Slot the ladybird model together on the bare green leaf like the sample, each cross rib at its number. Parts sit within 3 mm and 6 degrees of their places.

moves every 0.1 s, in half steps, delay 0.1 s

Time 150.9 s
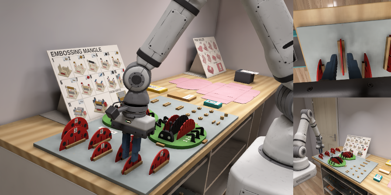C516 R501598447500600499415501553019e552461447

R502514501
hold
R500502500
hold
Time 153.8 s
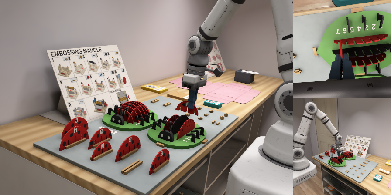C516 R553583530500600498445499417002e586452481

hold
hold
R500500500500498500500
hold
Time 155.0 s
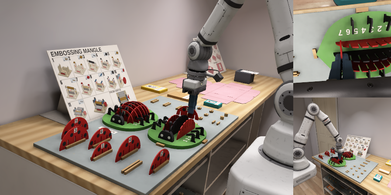C516 R553588530501600498446499416002e584454485

R500512500
R500512500
R500512500
R501512498
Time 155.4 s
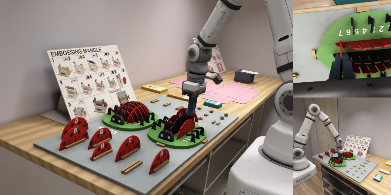C516 R553590530501600499446499416002e583455486

R501512498
R500512500
R500512500
R500512500
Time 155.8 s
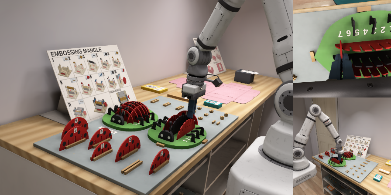C516 R553592530501600499446499416002e582456488

R500512500
R500512500
R500512500
R500512500
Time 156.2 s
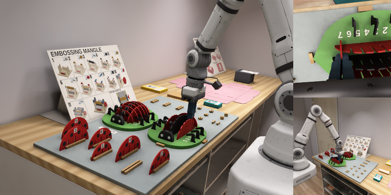C516 R553594530501600499446499416002e581457489

R501512498
R501512498
R503514499
R500514500
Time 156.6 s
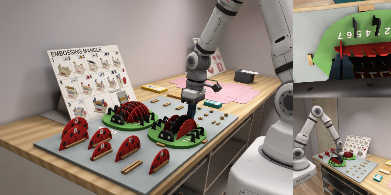C516 R553597530501600499446499416002e580458491

R500508500
R500500500
hold
hold
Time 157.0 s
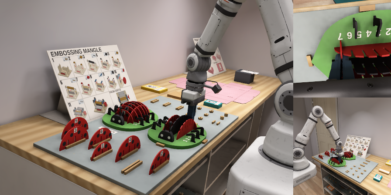C516 R554597530501600499446499416002e579459491

hold
hold
hold
R500500500500500500511
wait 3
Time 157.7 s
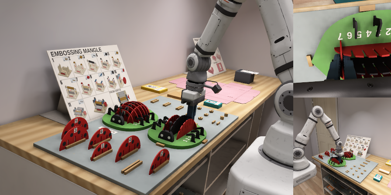C516 R554597530501600499446499416011e579459491

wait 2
R500486500
R500470500
R500452500
R499442497500502500500
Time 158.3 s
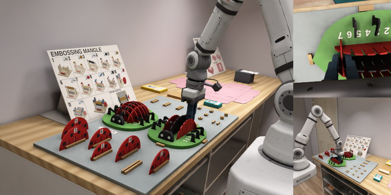C516 R553595530501600499446499416013e581457489

R485448488500510500500
R467462473500520500526
R443476453500532500500
R422484434500542500500
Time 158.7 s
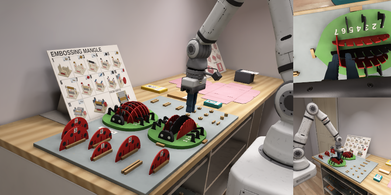C516 R551585528500600499440499420013e584453482

R408490421500550500500
R399492415499554502500
R396496412499556502500
R396498412499558502500
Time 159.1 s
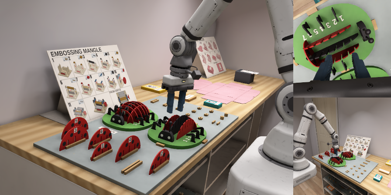C516 R533582513501600500417500444039e578452474

R396500412498558499500
R396500412497556501500
R396502412499556502500
R396504412499556502500
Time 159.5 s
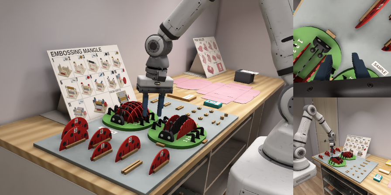C516 R513582495501600500402501480039e568454467

R396508412498558499500
R396512414497556501500
R402516419499552502500
R414522427499548502500
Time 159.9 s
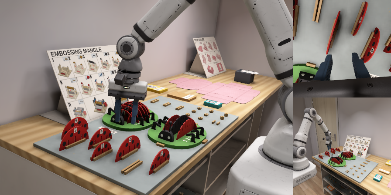C516 R492583478501600500402501520039e556459461

R433528441498542499500
R448532457498532499500
R469530475499522502500
R485524488499514502500
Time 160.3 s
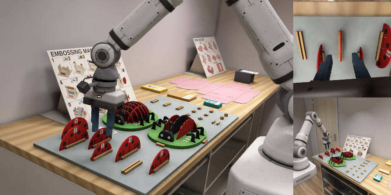C516 R477588465502600499412502547039e545467456

R495514496
hold
R500500500500500500500
hold
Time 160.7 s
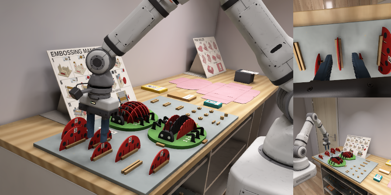C516 R475592463501600499415501553039e542469455

hold
R505510498500500500480
R510520495
R513532494
R510536495501502503500
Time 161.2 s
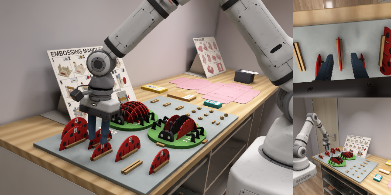C516 R476594463501600499415501553030e542470455

R506532496
R501522498500500500481
R500512500
hold
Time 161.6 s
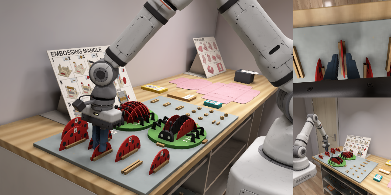C516 R477600462500600500416500554010e539472455

hold
R503500499
hold
R503500499500500500500
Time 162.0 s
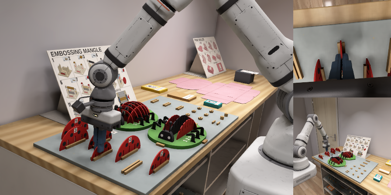C516 R477600462500600500416500554002e539472455

hold
hold
R503490499
R503476499498498499500
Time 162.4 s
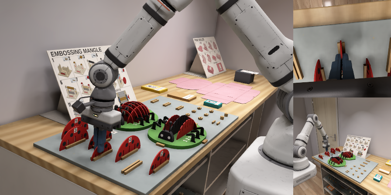C516 R477600462500600500416500554002e539472455

R506454502500488500500
R511438506500474500500
R523426517500462500500
R539424527500454500500
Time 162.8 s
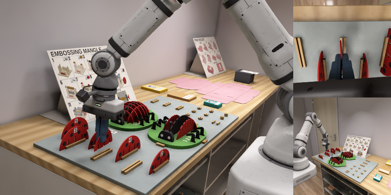C516 R479591463500600500410500543002e544468455

R559434541500448500500
R575448551500444500500
R583466559501444498500
R586476562503444499500
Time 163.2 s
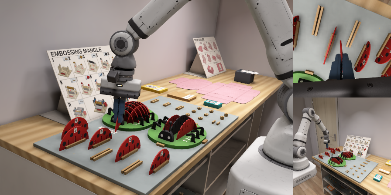C516 R491578472500600499400500508002e557458457

R588486563503442499500
R588494563500442500500
R588500563500444500500
R588502563501444498500
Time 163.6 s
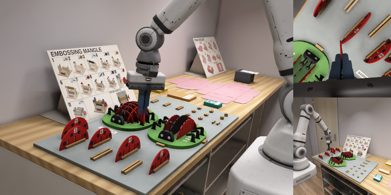C516 R509576485500600499405499468002e570452461

R589504563503444499500
R588508563503444499500
R583514559501446498500
R574520553501450498500
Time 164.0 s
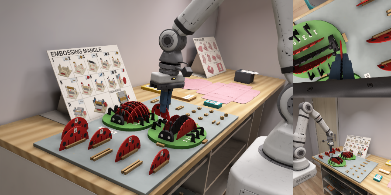C516 R527577497500600499424499435002e579449464

R557526543501458498500
R539530527501468498500
R518530513501480498500
R507524505
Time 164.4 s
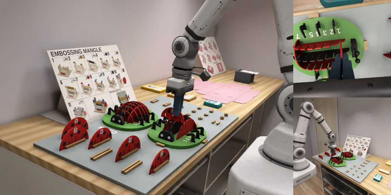C516 R537583505501600499445499417002e581450469

R502512501
R500504500
hold
hold
R500502500
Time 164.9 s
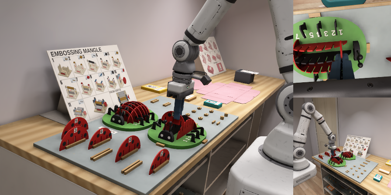C516 R538585505501600499446500416002e579451471

R500506500499500502500
R500510500
R500512500
R500512500
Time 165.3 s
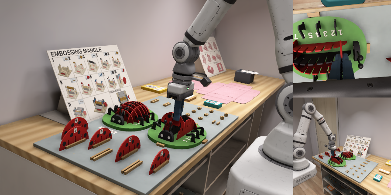C516 R538587505500600499446499416002e579451472

R500510500
R500510500
R500512500
R500514500
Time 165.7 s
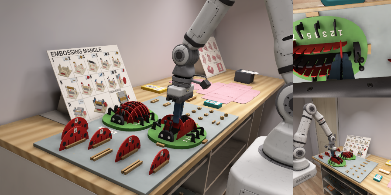C516 R537589505500600499446499416002e577452473

R500512500
R500512500
R503512499
R503512499
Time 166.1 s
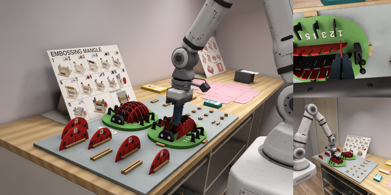C516 R537591505500600499446499416002e575453474

R500512500
R500512500
R499512502
R500514500
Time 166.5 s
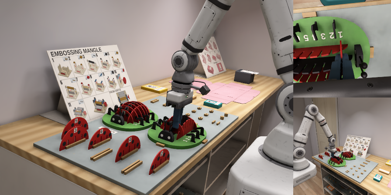C516 R538593505500600499446499416002e574454476

R500514500
R498512499
R500512500
R499512502
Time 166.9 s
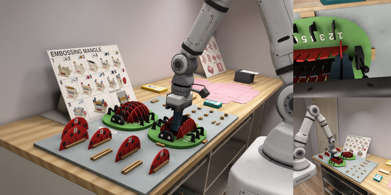C516 R538596505500600499446499416002e572455477

R500512500
R500510500
hold
hold
